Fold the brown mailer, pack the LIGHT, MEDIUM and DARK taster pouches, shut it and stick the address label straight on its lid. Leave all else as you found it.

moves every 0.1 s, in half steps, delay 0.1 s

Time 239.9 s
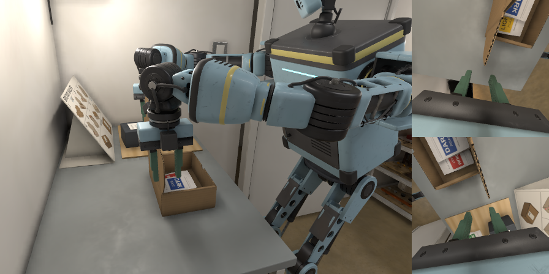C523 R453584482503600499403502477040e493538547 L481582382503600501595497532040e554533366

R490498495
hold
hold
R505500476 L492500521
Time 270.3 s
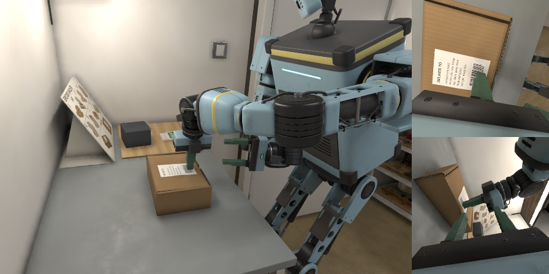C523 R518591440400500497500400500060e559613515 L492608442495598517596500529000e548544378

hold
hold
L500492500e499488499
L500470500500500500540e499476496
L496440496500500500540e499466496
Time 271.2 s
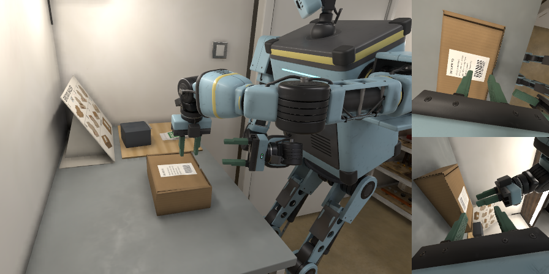C523 R518591440400500497500400500060e559613515 L490593440495599516596500529042e548535377

L466436466500500500540e498468504
L480464478501500499529
hold
hold
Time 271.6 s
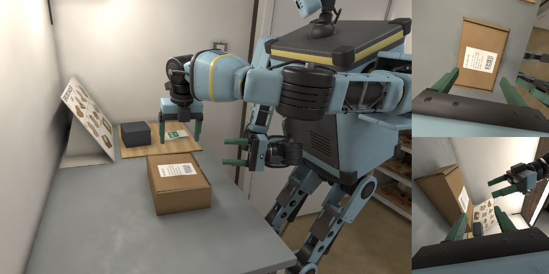C523 R518591440400500497500400500060e559613515 L484581433495598517596500529099e548529377

hold
hold
L500500500
hold
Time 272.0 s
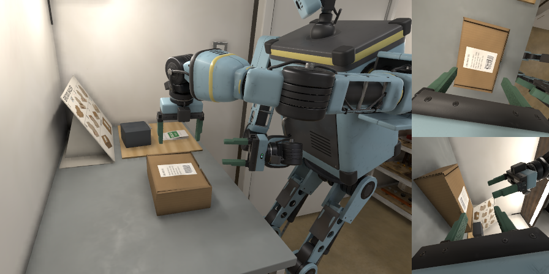C523 R518591440400500497500400500060e559613514 L484581433495598517596500529100e548529377

hold
hold
hold
hold
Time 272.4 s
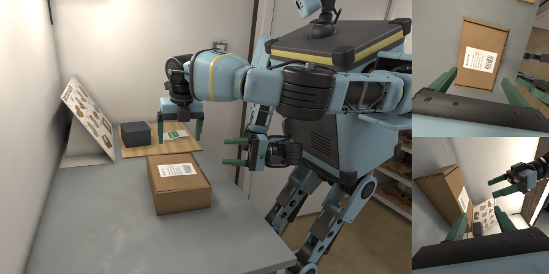C523 R518591440400500497500400500060e559613514 L484581433495598517596500529100e548529377

done
